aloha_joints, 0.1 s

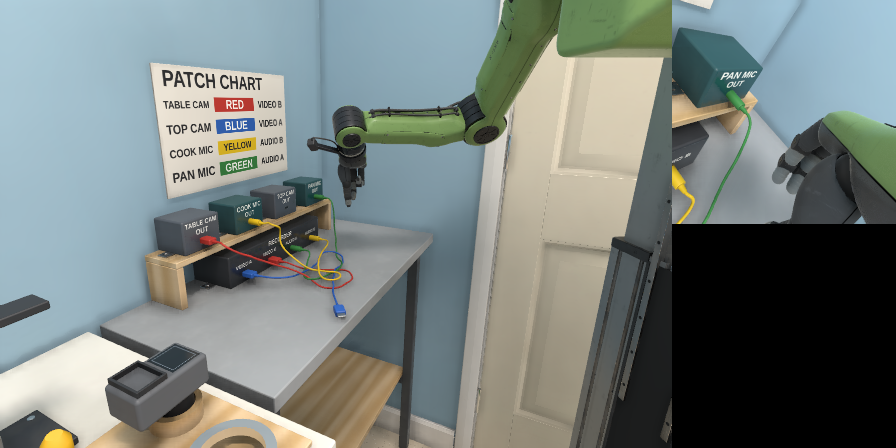R joints -6 43 101 -104 101, 345 -510 947, -4 -11 -99, -17 -98 12, 33, tips 15 22 124, 24 71 125, 6 71 125, -10 40 66. Torso joints 850. Base. Camera 430 461 1174, -5 -96 -29, -100 5 -1
[-0.109, 0.747, 1.762, -1.820, 1.758, 0.35, 0.015, 0.022, 0.124, 0.024, 0.071, 0.125, 0.006, 0.071, 0.125, -0.010, 0.040, 0.066, 0.850, 0.000, 0.000, 0.000]

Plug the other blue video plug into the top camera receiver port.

[-0.227, 0.777, 1.905, -1.791, 1.710, 0.35, 0.015, 0.022, 0.124, 0.024, 0.071, 0.125, 0.006, 0.071, 0.125, -0.010, 0.040, 0.066, 0.850, 0.000, 0.000, 0.001]
